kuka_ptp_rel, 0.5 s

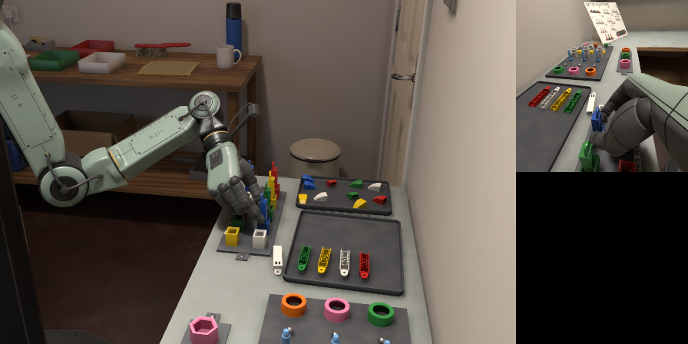R joints -49 10 107 -54 -104 118, 541 239 54, 60 13 -79, 25 -97 2, 12, tips 20 34 149, 21 76 150, 8 54 76, -14 52 67. Torso joints 563. Base. Camera 1020 -647 617, -43 80 -42, 88 48 1

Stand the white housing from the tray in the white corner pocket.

PTP_REL {A1 1.28, A2 1.81, A3 12.00, A4 0.15, A5 -3.89, A6 -15.46}
GRIP(11.2)
SET_thumb({thumb_x 0.0, thumb_y 1.5, thumb_z 0.0})
SET_middle({middle_x 0.1, middle_y -1.2, middle_z 10.9})
SET_ring({ring_x 1.1, ring_y -2.5, ring_z 8.8})
